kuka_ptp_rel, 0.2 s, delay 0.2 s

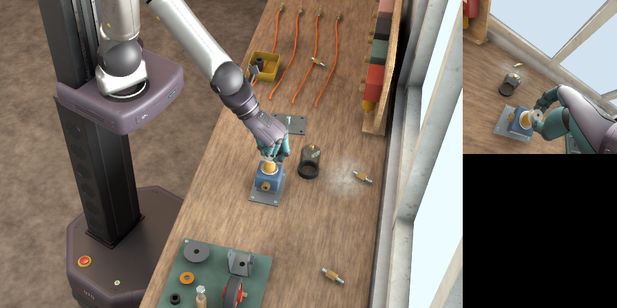R joints 20 18 19 116 14 12 -27, 529 13 128, 0 0 -100, 98 18 0, 18, tips 14 31 124, 24 63 125, 6 65 126, -10 43 56, -22 42 51. Torso joints 682. Base. Camera 1037 -911 1179, -39 58 -71, 82 57 1

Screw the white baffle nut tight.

PTP_REL {A1 -16.47, A2 1.17, A3 -15.49, A4 -0.28, A5 -12.64, A6 1.70, A7 23.47}
GRIP(2.8)
